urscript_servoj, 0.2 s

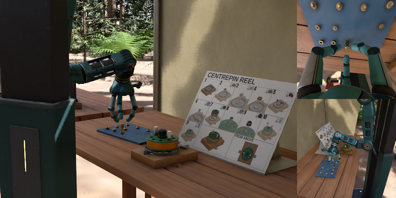R joints 37 -15 119 39 -92 108, 297 -78 77, 0 0 -100, -76 -65 0, 32, tips 0 -24 152, 21 12 153, -21 12 153. Torso joints 826. Base. Camera -1225 -934 477, 88 43 -18, 44 -90 1
servoj([0.6503, -0.2704, 2.0705, 0.6824, -1.6119, 1.8834])
rq_move(200)
set_thumb([0.000, -0.024, 0.152])
set_index([0.021, 0.012, 0.153])
set_middle([-0.021, 0.012, 0.153])
set_torso([0.826])
set_base([0.000, 0.000, 0.0000])

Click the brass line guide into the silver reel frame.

servoj([0.6532, -0.2720, 2.0627, 0.6830, -1.6057, 1.8752])
rq_move(202)
set_thumb([0.000, -0.022, 0.152])
set_index([0.019, 0.011, 0.153])
set_middle([-0.019, 0.011, 0.153])
set_base([0.000, 0.000, -0.0003])
